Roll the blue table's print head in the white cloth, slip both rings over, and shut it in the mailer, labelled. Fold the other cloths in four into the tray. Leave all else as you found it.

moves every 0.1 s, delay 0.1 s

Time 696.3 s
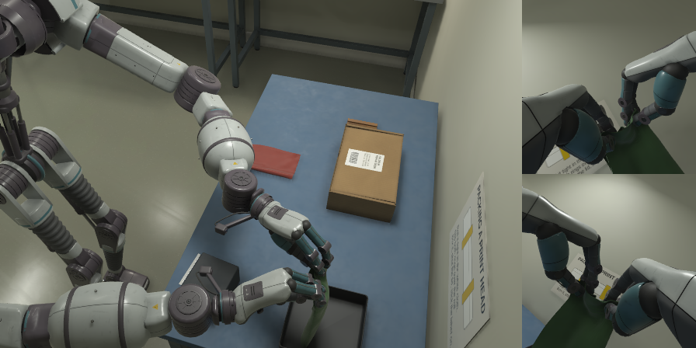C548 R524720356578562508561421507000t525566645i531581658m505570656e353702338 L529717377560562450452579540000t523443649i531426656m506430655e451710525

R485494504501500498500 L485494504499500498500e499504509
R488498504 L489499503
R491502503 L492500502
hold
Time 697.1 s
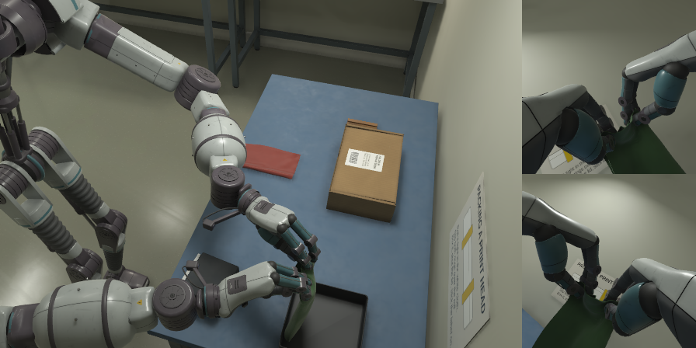C548 R519718358579560509560420506000t525567645i531582658m505570656e348704337 L524715378561560449454580539000t523443649i531426656m506430655e451712528

hold
hold
hold
hold
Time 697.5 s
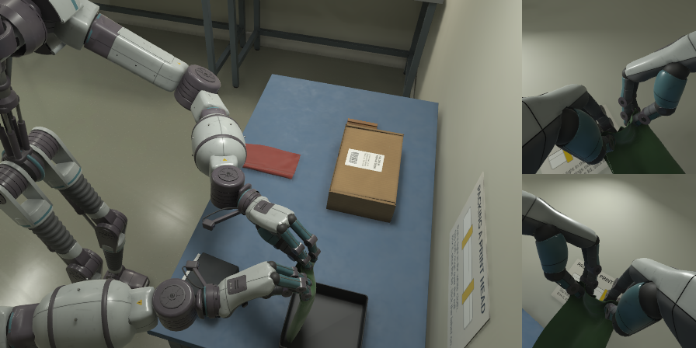C548 R519718358579560509560420506000t525567645i531582658m505570656e348704337 L524715378561560449454580539000t523443649i531426656m506430655e451712528

hold
hold
hold
hold
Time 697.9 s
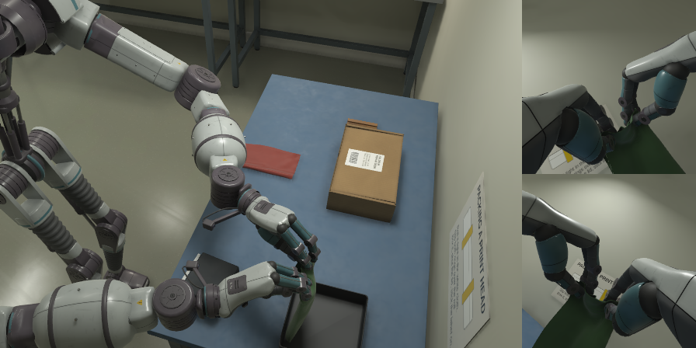C548 R519718358579560509560420506000t525567645i531582658m505570656e348704337 L524715378561560449454580539000t523443649i531426656m506430655e451712528

hold
hold
hold
R500501500 L500501500
R501503500 L500503500
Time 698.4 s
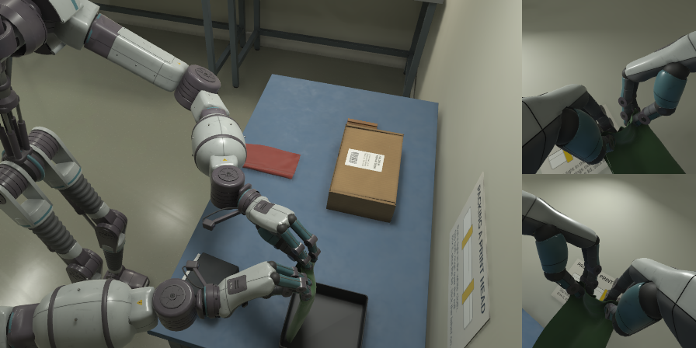C548 R519718358579560509560420506000t525567645i531582658m505570656e348704337 L524715378561560449454580539000t523443649i531426656m506430655e451712528

R502506500 L501506500
R503507499 L502507499
R504509499 L504509499
R505510498 L505510498
